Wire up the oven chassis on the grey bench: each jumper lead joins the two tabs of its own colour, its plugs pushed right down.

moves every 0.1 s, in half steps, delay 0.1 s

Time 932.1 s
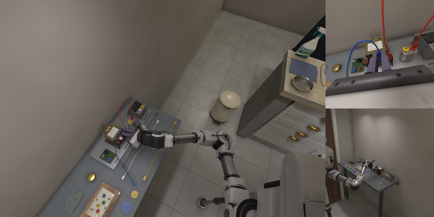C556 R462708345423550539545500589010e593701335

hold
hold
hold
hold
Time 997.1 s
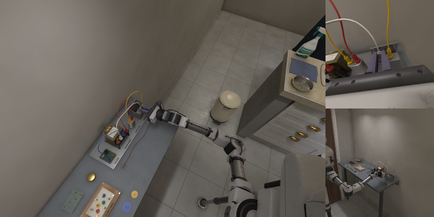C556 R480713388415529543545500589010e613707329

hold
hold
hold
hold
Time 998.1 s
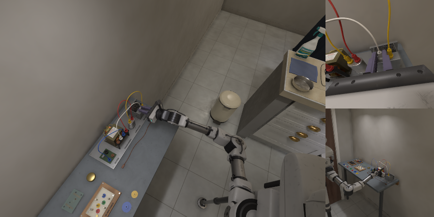C556 R480714388416535542545500589015e613705330

R499500498487500477500
R501500497487500477500
R501498497490500478500
R500500500493500486500
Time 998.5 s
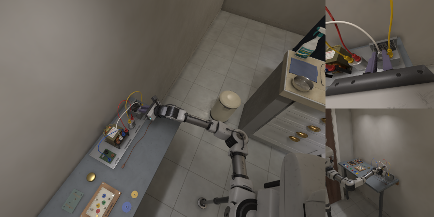C556 R481714388424552539545500589015e610692334

hold
R500500500
hold
hold
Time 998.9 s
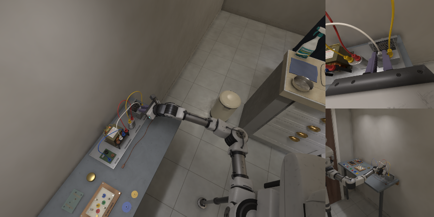C556 R481714388426556537545500589015e608688335

hold
R501504502
R501506504500500500485e500498500
Re500496500
hold
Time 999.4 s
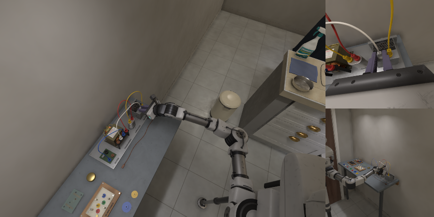C556 R481714388426556537545500589015e608688335

hold
R500502500
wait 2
R498508501
R496512501
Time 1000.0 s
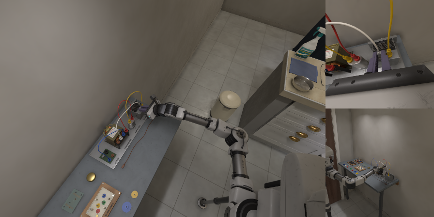C556 R481714388426556538545500589010e608688335

R494520502
R493526505
R493528505
R491530505
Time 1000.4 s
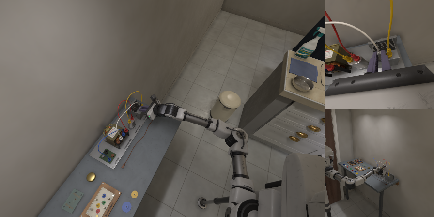C556 R481714388425554538545500589010e608689334

hold
hold
R494522502
R496512501
R498506501
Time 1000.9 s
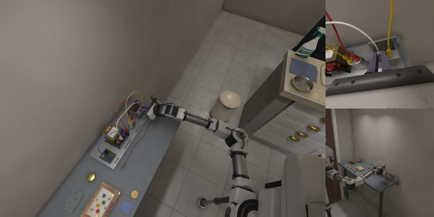C556 R481714388425554538545500589010e608689334

R500502500499500496510
R500500500499500498505
hold
hold
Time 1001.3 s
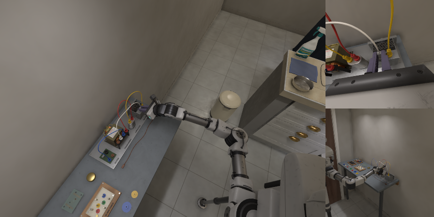C556 R481714388426556538545500589010e608689335

hold
hold
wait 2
R516492492e518486498
R532484482497500499500e533486492
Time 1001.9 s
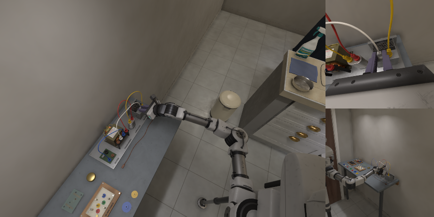C556 R481714388426556538545500589015e608688335

R544476476490506497500e535482492
R542474470479514495500e530472494
R536484464465526491500e511460500
R523484458453532487504
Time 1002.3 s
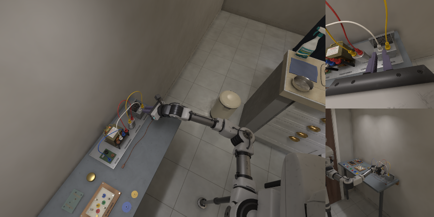C556 R489710383429560537550506587015e615684333

R510486452448536487500
R503496448446536485500
R492498443448536485500
R486498437448536485500e448462508
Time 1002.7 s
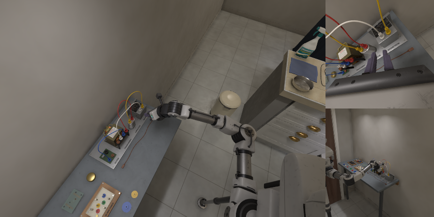C556 R492707374444578529571527565019e611676334

R481500430448538487500
R478504427448538487500
R472508423447536487500
R467508420446536485500e438492505
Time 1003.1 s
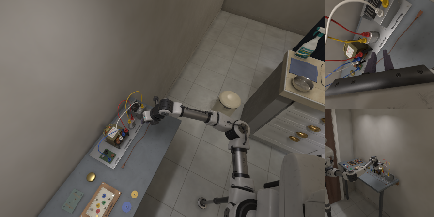C556 R489707360458590510587537531019e600670336

R461510414446536485500
R457512409448536487500
R453518404448536487500e443518501
R450520401448538487500e447522500
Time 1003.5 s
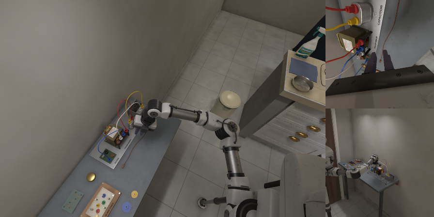C556 R481709342467593485594532493019e588671337

R446526398448538487500e451530499
R444530397448536487500e454542497
R445536405453532487500e456548497
R451540416460528489500e462548495
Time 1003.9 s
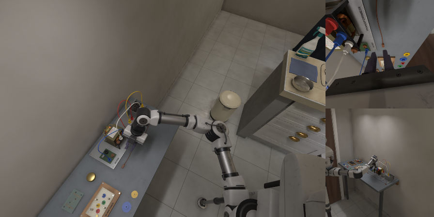C556 R470714321469586460590514459019e577677336

R466544440475518494500e477542495
R478540463489508500500e490528497
R490526484
hold
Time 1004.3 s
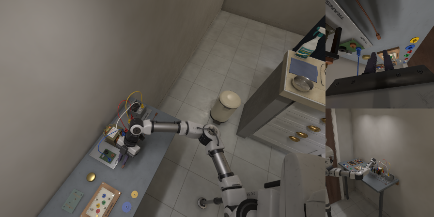C556 R462723308467579448584500445019e571685336

R500500500500500500500
hold
R501502502
R503514503
R505528502
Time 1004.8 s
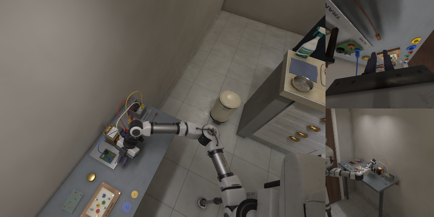C556 R462724307466579448584500445019e571685335

R507540502500498500500
R507546502
R504544501
R500534500
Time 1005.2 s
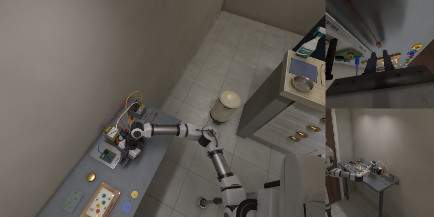C556 R463732307467579448584500446019e572690335

R500522500
R500514500e500500500
R501508502
hold
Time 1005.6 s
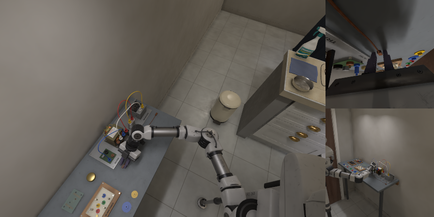C556 R463737307467579448584500446019e572693335

hold
R500502500500500500481
hold
hold
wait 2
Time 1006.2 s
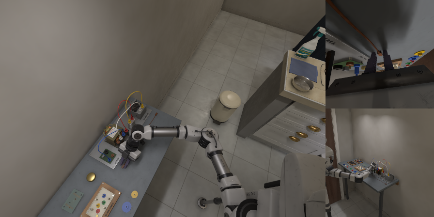C556 R463737307467578448584500446019e572692335

hold
R503496497
R510486488
R524474472507496502500
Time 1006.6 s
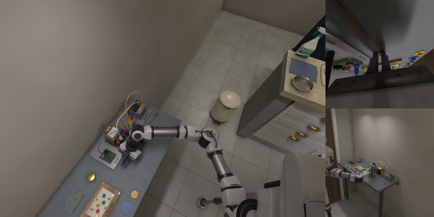C556 R463737307467579448584500446010e573692335

R539468456516488503500
R551466441525480506500e535452509
R560464431533474509500
R565466428540468511500
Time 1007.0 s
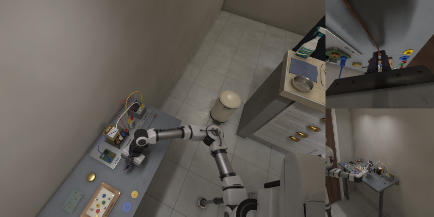C556 R471731299468583454588507453010e578686337

R565466428545464512500
R558470437546462511500
R547472447549462512500e500426494
R536478457547464513500e492428490
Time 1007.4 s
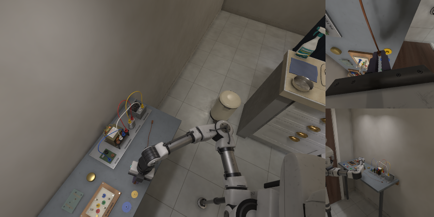C556 R484724284470592474595526481010e584673337

R525480470547464513500e487434488
R513482483547462513500e481438483
R502484495549462512500
R490488508549464512500
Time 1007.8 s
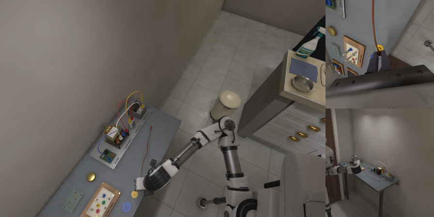C556 R489719278464593498592536518010e581659334

R480492520547464513500
R466496536547464513500e483504500
R454498549547464513500e486514503
R439500562547464513500
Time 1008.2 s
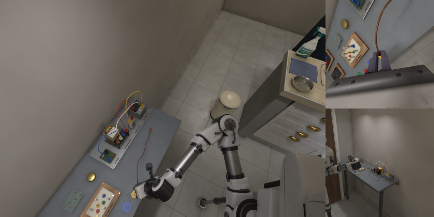C556 R486717282454587518579531553010e577653332

R428502573548464515500
R423504581545468513500e491500499
R418508585538472512500e489504500
R418512585533474509500e485512501
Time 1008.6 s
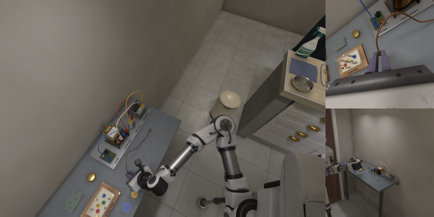C556 R472718296440573531560515579010e575654332

R417514583529478509500e482520502
R425514576522484507500e480524503
R438516565e479520501
R454516549e479520501
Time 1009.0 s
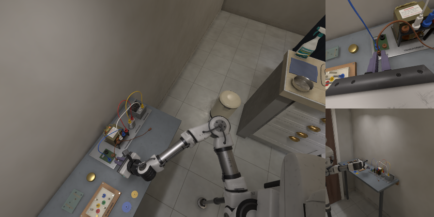C556 R455721313431563535546500589010e571657333

R471516532e483516500
R485514516
hold
hold
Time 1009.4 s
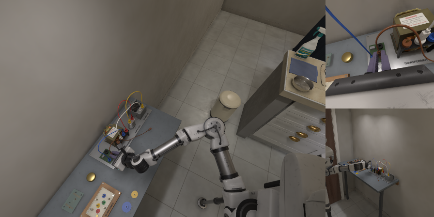C556 R448725320430562535545500589010e568660333

hold
hold
hold
hold
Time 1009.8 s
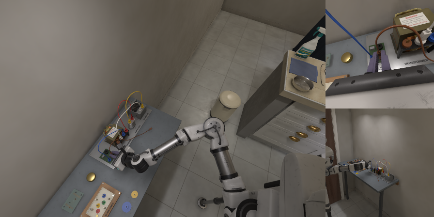C556 R448725320430562535545500589010e568660333

hold
hold
hold
hold
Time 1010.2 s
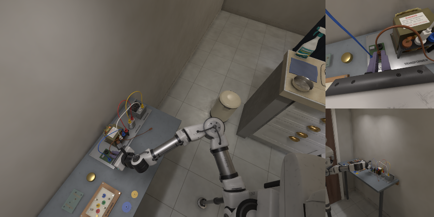C556 R448725320430562535545500589010e568660333

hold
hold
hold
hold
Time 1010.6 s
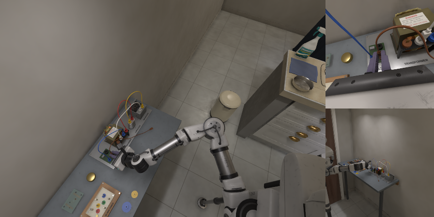C556 R448725320430562535545500589010e568660333

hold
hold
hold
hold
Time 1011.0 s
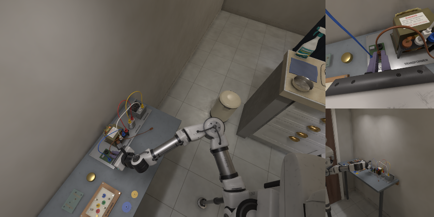C556 R448725320430562535545500589010e568660333

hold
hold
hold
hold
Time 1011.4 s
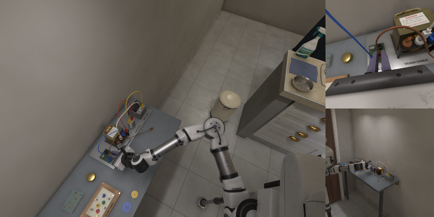C556 R448725320430562535545500589010e568660333

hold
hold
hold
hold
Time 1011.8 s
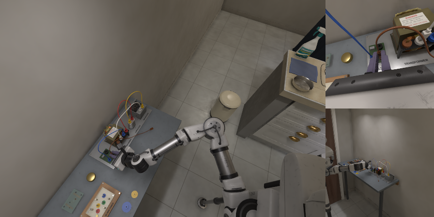C556 R448725320430562535545500589010e568660333

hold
R501506502
R501512504
R501514504
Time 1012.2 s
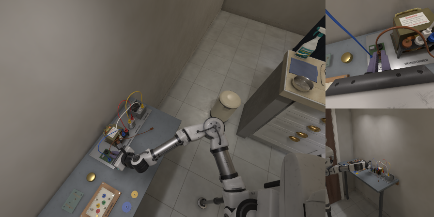C556 R448725321430562535545500589010e568661333

R501510502
R500508500
R500508500
R500508500
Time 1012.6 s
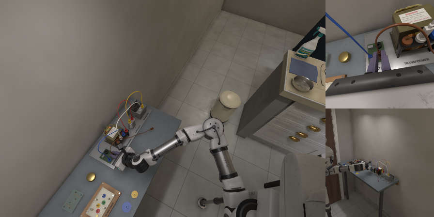C556 R448727321430562535545500589010e568663333

hold
R500506500
hold
hold
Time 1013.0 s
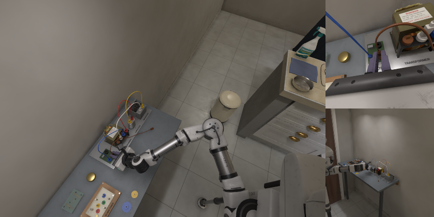C556 R448728321430562535545500589010e568663333

hold
hold
R504506499
hold
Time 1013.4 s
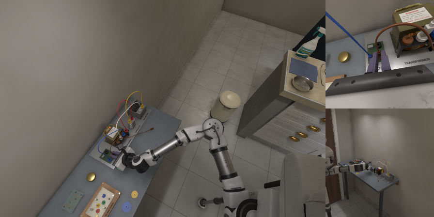C556 R448728321430562535545500589010e568663333

R504504499
hold
R498504501
R494504502
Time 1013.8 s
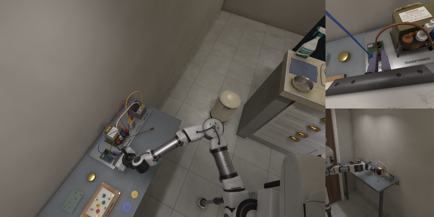C556 R448728321430561535545500589010e568664333

hold
hold
R498504501
R500506500
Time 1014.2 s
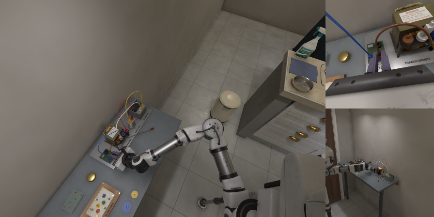C556 R448728321430562535545500589010e568663333

hold
hold
hold
hold
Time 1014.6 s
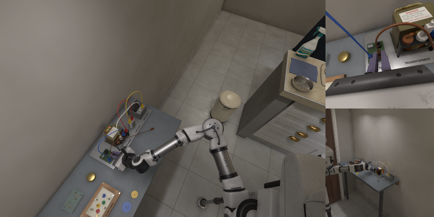C556 R448728321430562535545500589010e568664333

R498514501
R494522502e491506499
R493528505
R493530505
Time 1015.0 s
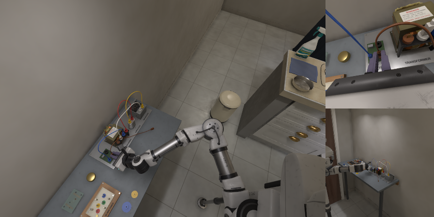C556 R448728321429561535545500589010e568664333

R492532507
R492526507
hold
hold
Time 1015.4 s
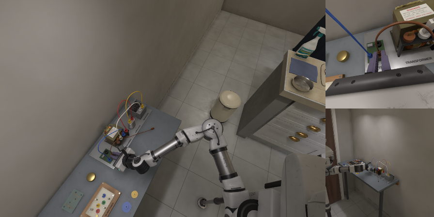C556 R448730321429561536545500589010e568665334

R495518504
R497510503
R499504503
R499500503499500498510
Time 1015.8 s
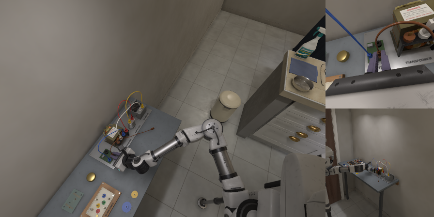C556 R448730321429561536545500589010e568665334

R501498502499500498505
hold
hold
hold
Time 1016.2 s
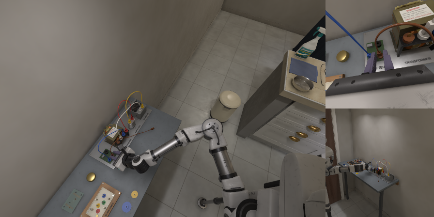C556 R448729321430562535545500589020e568664333

hold
hold
hold
R514492493
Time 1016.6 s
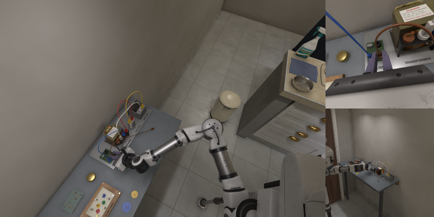C556 R448729321430562535545500589015e568664333

R531482485e523474500
R546472479500494489500e530446494
R555470480503488478503e533446492
R557472492504480463500e538458495
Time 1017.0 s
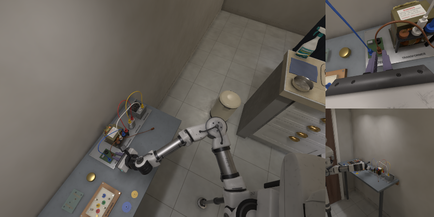C556 R454726318431564534544499590015e572659333

R557476505501472451500e533480499
R554478519501468444500e522500503
R555482529502468442500e506496500
R555488540502468442500e494488496
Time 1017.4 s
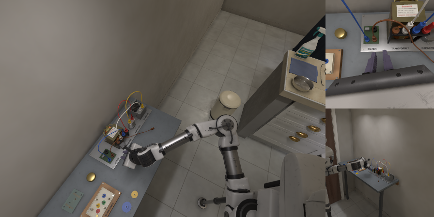C556 R465720319449582525525486596018e579653333

R556488548503468444500e487500498
R557490558503468444500e480506499
R560492568502468442500e473496495
R561494576502470442500e467486491
